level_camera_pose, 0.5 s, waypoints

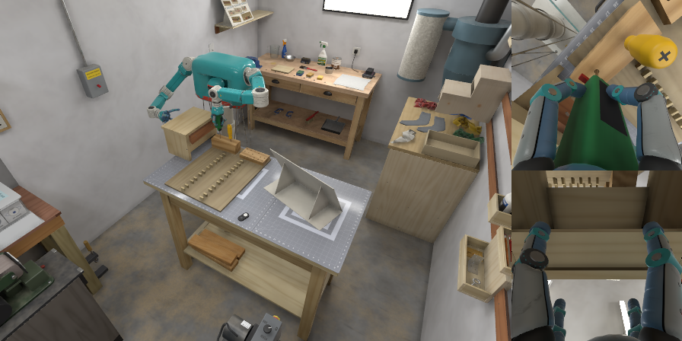R -558 992 1761, 85 -1 -52, 36 -71 60, 126, tips 0 -73 123, 73 0 123, 0 73 124, -73 0 123. L -240 962 1663, 1 100 1, 88 0 -48, 35, tips 0 24 121, 25 0 121, 0 -25 121, -24 0 121. Base. Camera 2123, 0 63 77, 100 0 0
R360748690585499448536429560126t500500500i500500500m500500500r500500500 L440741666501600501588500452035t500500500i500500500m500500500r500500500 B500500500

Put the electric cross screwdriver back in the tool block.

R361748690585500448537429560126r501500500 L440743666500600501588500452020t500470481i460500469m500540470r539499471 B501500500
